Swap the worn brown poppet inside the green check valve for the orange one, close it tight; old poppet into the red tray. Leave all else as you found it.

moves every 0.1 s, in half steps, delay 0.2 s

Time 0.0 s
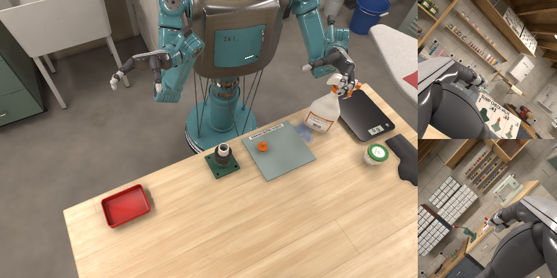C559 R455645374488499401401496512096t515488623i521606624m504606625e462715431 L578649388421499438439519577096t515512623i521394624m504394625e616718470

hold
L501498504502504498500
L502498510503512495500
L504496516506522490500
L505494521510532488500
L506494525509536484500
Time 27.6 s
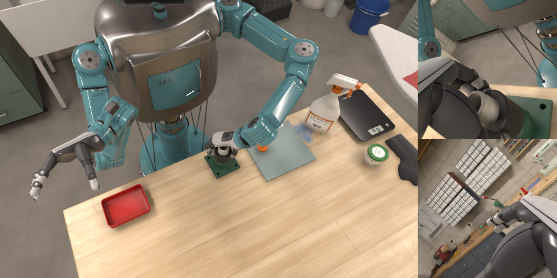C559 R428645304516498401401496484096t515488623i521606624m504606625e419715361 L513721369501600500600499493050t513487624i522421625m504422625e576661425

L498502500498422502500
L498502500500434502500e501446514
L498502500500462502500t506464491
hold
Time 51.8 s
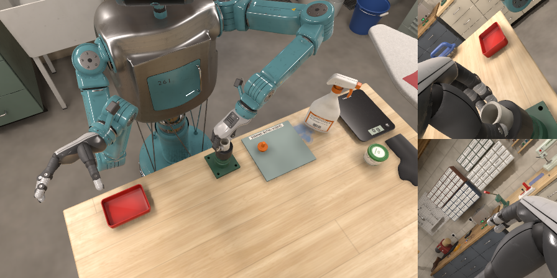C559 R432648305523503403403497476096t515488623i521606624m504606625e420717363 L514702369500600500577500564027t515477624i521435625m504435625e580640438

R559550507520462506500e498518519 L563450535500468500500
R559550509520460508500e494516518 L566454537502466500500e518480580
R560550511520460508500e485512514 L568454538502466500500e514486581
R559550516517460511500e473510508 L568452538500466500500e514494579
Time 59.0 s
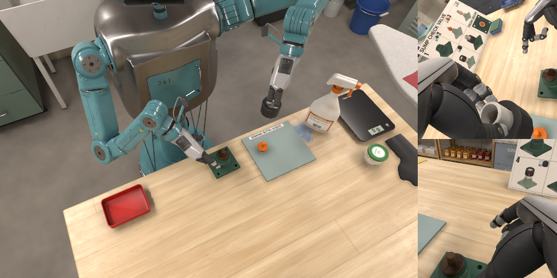C559 R504712364555579527543500410070t515488623i515603624m506543575e416727376 L549674390500600500526500596026t515477624i522435625m504435626e587636477

R530530514t500512500i500488500e497496495
R521528510t500510500i500488500e493500497
R514522507t500511500i500489500e495504505
R509518504t500512500i500488500e497506507
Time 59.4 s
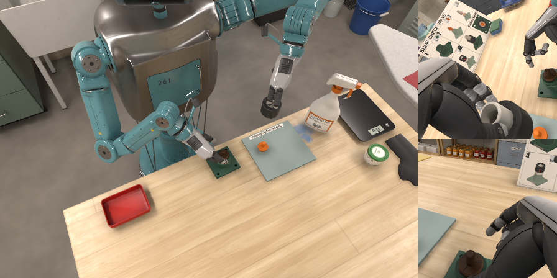C559 R511718367554580526543500410046t515504625i515585626m506543575e417727376 L549674390500600500526500596026t515477624i522435625m504435626e587636477

R505510503t500511500i500495500
Rt500510500i500494500
Rt500505500i500499500
Rt501506499i501488498m500500498
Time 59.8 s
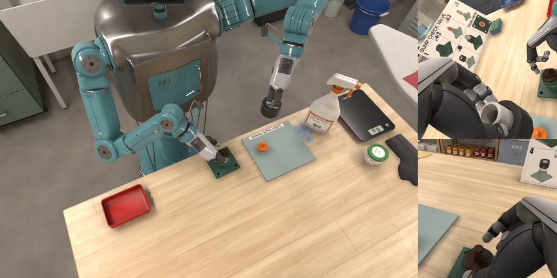C559 R512721368555580527543500410027t515516625i516573626m506543575e417728377 L549674390500600500526500596026t515477624i522435625m504435626e587636477

Rt500501500i500499500m500501500
Rt500504500i500497500
Rt499503500i499498500m500500501
Rt499505500i499496500
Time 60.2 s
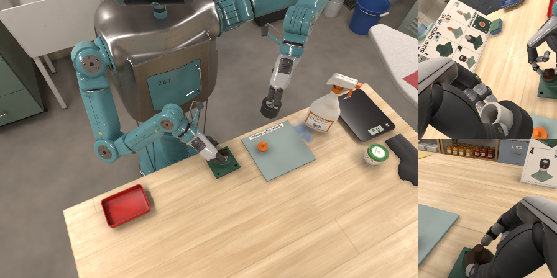C559 R512721368555579527543500410019t516522624i516567625m506543574e417728377 L549674390500600500526500596026t515477624i522435625m504435626e587636477

Rt500505500i500496500
Rt500505500i500496500
Rt500505500i500495500
Rt500505500i500495500
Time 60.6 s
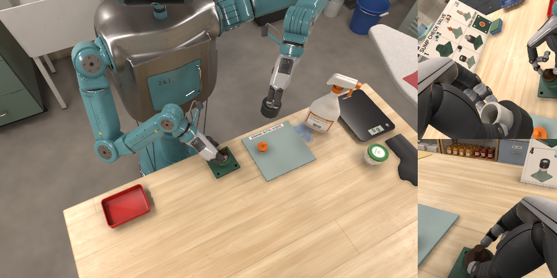C559 R512721368555579527543500410012t515527624i515565625m506543574e417728377 L549674390500600500526500596026t515477624i522435625m504435626e587636477

Rt500504500i500495500
Rt500504500i501495500
Rt500505500i501495500
Rt500503500i500499500
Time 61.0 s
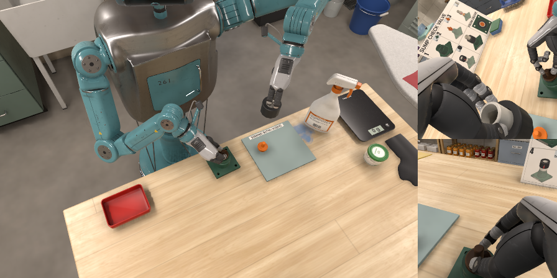C559 R512721368555579527543500410004t515532624i516559626m506543574e417728377 L549674390500600500526500596026t515477624i522435625m504435626e587636477

Rt500505498i500494498m500500499
Rt501510497i502490496m500500497
Rt501513496i502487495
Rm500500497
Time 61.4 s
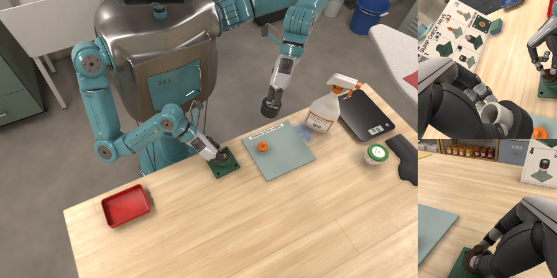C559 R512721368555579527543500410002t515533625i516557626m506543574e417728377 L549674390500600500526500596026t515477624i522435625m504435626e587636477

R500496500t501514496i502487496m500500497
R500478500m500500497
R495458497t501513496m500500497
R472450486500504500500i502487495m500500497
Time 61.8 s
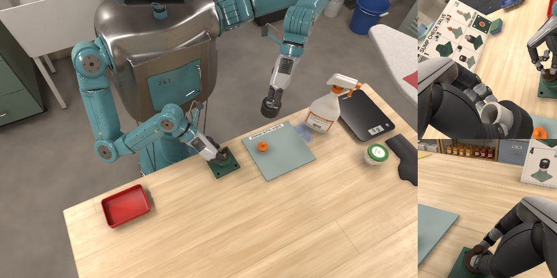C559 R512720368555580527543500410001t515534624i516556626m506544570e418727376 L549674390500600500526500596026t515477624i522435625m504435626e587636477

R447456473500508500500
R426476461500510502500m500500497
R412498454501512504500
R407508451503512503500t502513496m500500497
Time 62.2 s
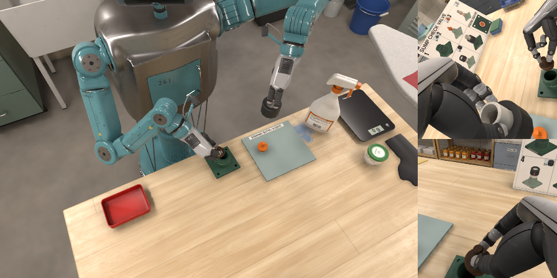C559 R505711364556579524540500408001t515534624i516556626m506544567e414725372 L549674390500600500526500596026t515477624i522435625m504435626e587636477

R405508452502510502500e402492503
R405508450500508502500e397486509
R407508449500508502500m500501498e397482517
R407508449500506500500e399478525
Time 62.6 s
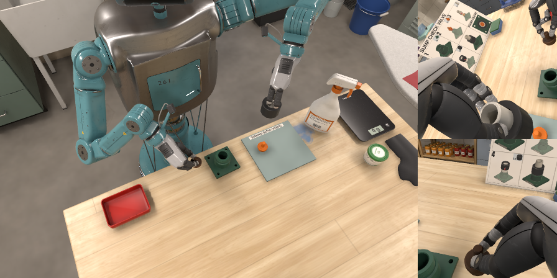C559 R484712353556580521532502405001t515534624i516556626m506544564e394723373 L549674390500600500526500596026t515477624i522435625m504435626e587636477

R405508452498504500500
R404508454498506500500
R404508456498508500500
R403510458500512500500
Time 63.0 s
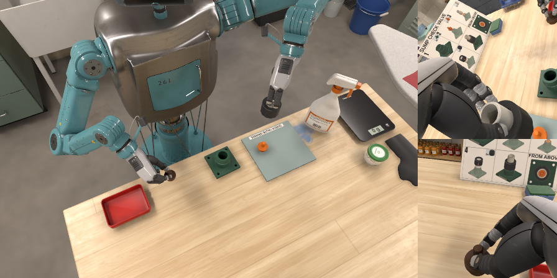C559 R464714342557580518528502404001t515534624i516556626m506545563e372718380 L549674390500600500526500596026t515477624i522435625m504435626e587636477

R401508463500516500500
R400508467498520502500e463496564
R403508470498522502500
R415508476498520502500
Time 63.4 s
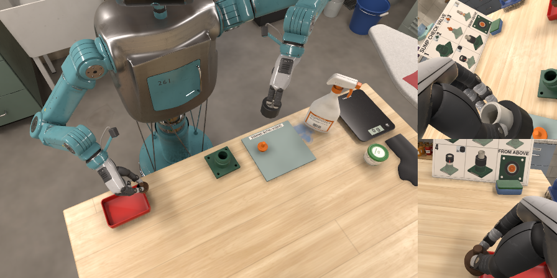C559 R443715333559580512519501402001t515534624i516556626m506545563e360714393 L549674390500600500526500596026t515477624i522435625m504435626e587636477

R428506481498518502500
R444506486498514500500
R459504489500510500500
R478502493500506502500
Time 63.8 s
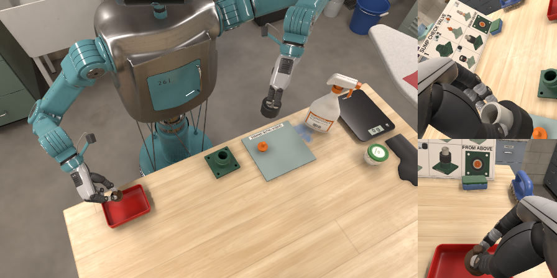C559 R425717328559581503505500400001t515534624i516556626m506545563e357715402 L549674390500600500526500596026t515477624i522435625m504435626e587636477

R493500497
hold
hold
R520506500
